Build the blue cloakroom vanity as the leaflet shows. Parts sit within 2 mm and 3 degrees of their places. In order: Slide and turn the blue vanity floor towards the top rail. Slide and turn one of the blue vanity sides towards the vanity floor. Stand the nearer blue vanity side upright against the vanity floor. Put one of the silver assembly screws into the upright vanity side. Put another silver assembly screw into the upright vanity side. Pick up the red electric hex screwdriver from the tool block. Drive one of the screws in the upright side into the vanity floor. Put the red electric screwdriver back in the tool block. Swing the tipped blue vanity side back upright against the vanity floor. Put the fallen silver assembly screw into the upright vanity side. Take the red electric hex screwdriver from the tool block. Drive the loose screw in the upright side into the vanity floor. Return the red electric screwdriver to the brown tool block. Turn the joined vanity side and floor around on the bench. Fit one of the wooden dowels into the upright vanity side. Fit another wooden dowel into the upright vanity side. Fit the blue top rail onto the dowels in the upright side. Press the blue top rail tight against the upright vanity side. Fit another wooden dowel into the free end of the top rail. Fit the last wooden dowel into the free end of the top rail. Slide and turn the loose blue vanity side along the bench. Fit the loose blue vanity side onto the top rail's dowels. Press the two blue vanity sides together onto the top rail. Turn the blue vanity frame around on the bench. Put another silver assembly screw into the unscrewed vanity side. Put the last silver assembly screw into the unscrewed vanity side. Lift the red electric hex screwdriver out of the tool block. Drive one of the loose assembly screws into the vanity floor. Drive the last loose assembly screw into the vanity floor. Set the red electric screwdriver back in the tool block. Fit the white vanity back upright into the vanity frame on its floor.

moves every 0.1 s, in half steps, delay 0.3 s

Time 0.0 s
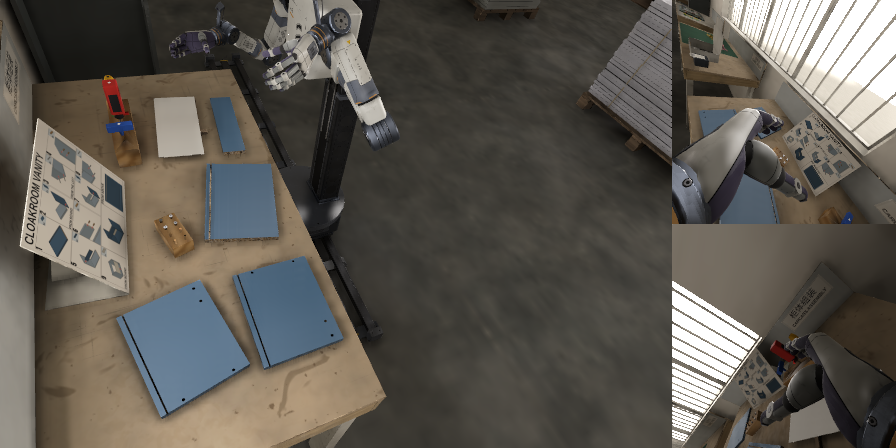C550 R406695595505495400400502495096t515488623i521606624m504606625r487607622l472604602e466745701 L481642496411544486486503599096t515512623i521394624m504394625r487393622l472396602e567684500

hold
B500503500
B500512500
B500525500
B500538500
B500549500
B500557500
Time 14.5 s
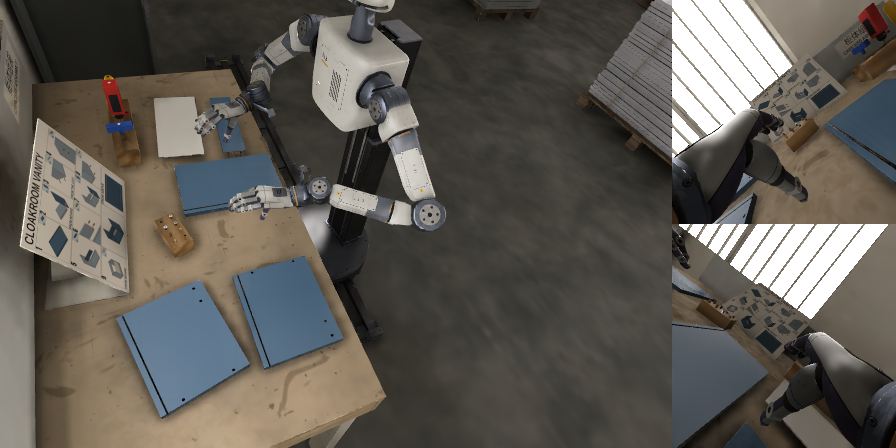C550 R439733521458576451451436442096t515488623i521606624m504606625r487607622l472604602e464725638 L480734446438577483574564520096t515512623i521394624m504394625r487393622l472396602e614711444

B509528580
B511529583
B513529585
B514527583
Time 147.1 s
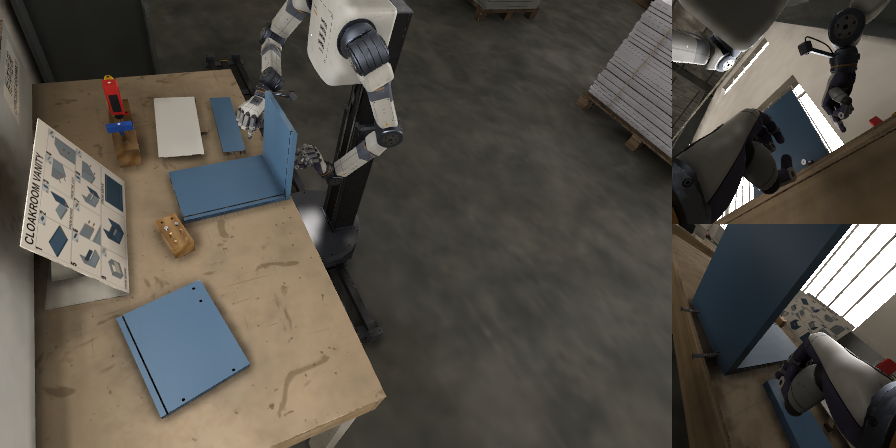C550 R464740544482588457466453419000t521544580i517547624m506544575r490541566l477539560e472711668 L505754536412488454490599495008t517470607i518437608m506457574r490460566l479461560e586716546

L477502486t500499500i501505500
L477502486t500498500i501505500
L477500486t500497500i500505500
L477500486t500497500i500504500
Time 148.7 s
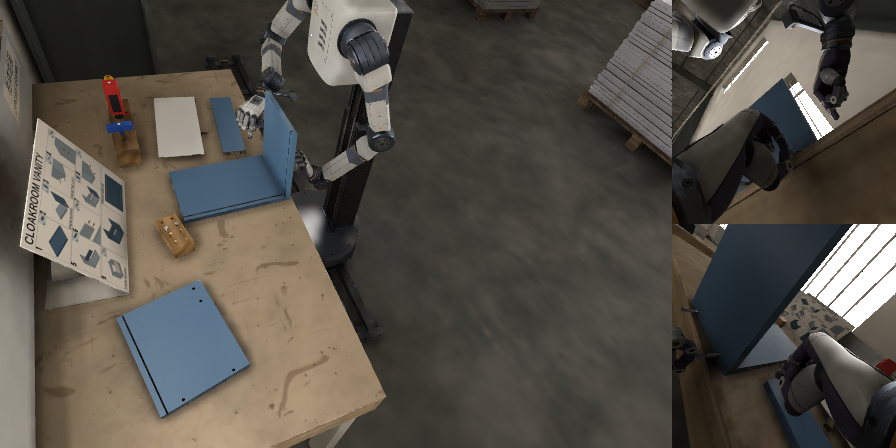C550 R464740544482588456466453419000t521544580i517547624m506544575r490541566l477539560e472711668 L492755529412488454490599495000t518460606i519449607m506457570r490460562l478461556e579720543

Lm500500497l500500498
Lt500496498i500504498m500500497r500499498l500500498
Lt500498499i499503499m500499498l500499498
Li499502499m500499500r499499500l500499500
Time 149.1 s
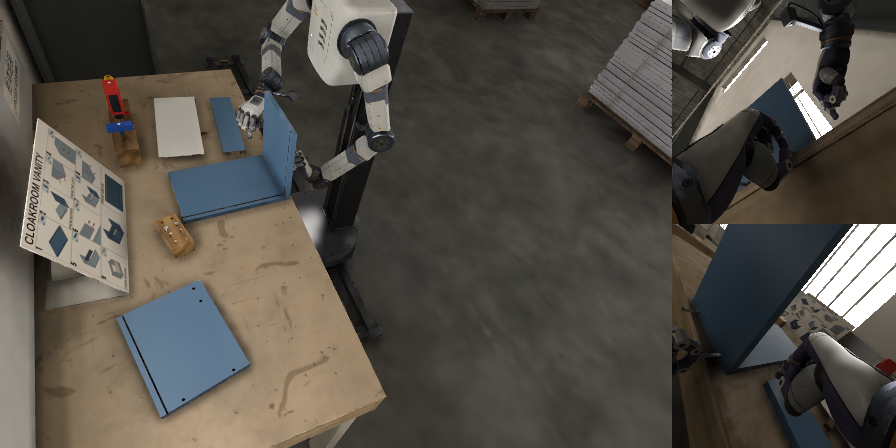C550 R464740544482588457466453419000t521544580i517547624m506544575r490541566l477539560e472711668 L491754529412488454490599495000t518460606i520450607m507457566r490459559l479460554e579720543

Lm500500502l500500501
L507500503i501503498m500500502
L521500510t501497498
L538500519t501496498i501504498m500499500r500499499l500500499
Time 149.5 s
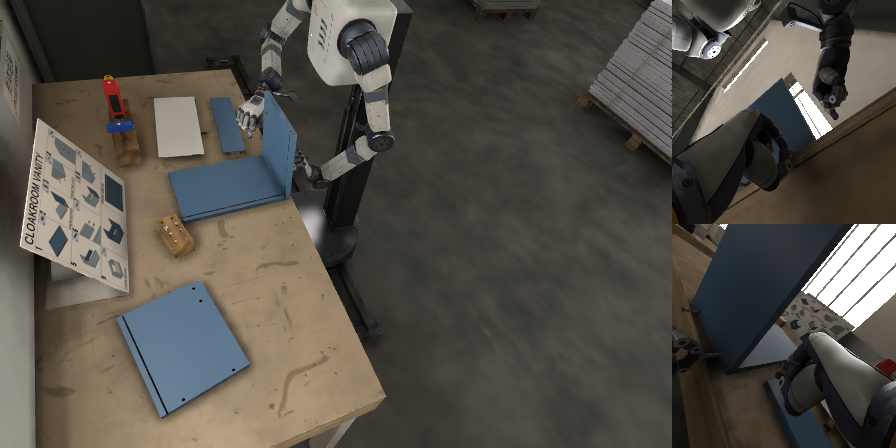C550 R464740544482588457466453419000t521544580i517547624m506544575r490541566l477539560e472711668 L491754529412488454490599495000t517460606i519449608m507456565r490459558l478459553e579720543

L548500524m500499498
L557500530t500495497i500505497r500499498l500499498
L565500535m500500498
L556500528t500498499i500502499
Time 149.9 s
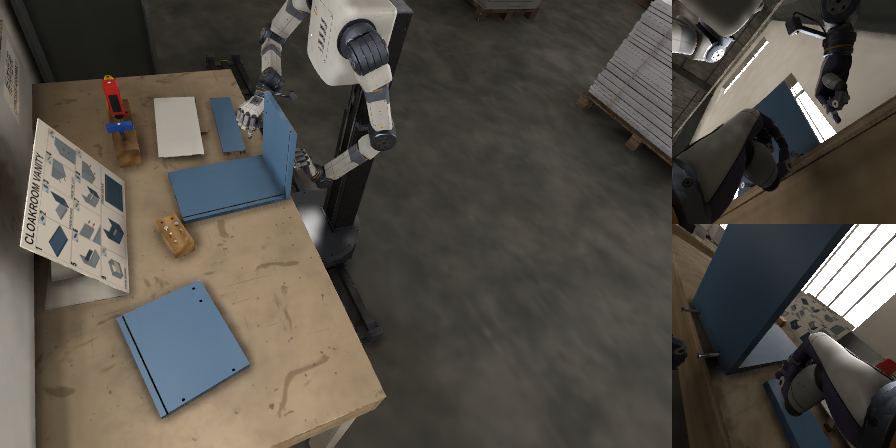C550 R464740544482588457466453419000t521544580i517547624m506544575r490541566l477539560e472711668 L498754532412488454490599495000t518460606i520449608m507455565r490458558l478459553e582718544

L531500516m500501501r500500501l501501501
Lt500499499i500501499m500501503r500501502l501501502
Lr500501503l501501503
Lm500500503
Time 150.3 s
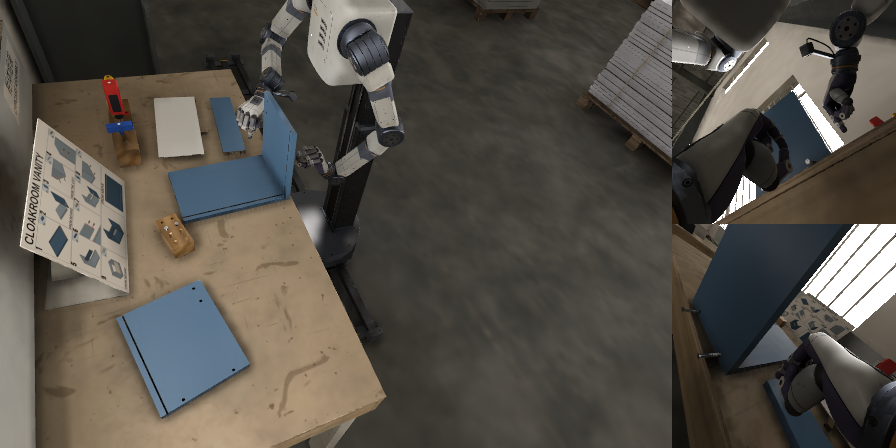C550 R464740544482588456466453419000t521544580i517547624m506544575r490541566l477539560e472711668 L508754537412489454490599495000t517460606i519449608m507455564r490458557l478459551e587715547

hold
Lt501502503i499496506m500501504r500500501
Lt500515514i497480517m499500521r500505510l502503504
Lt499534519i499461518m497477548r499498540l502504525
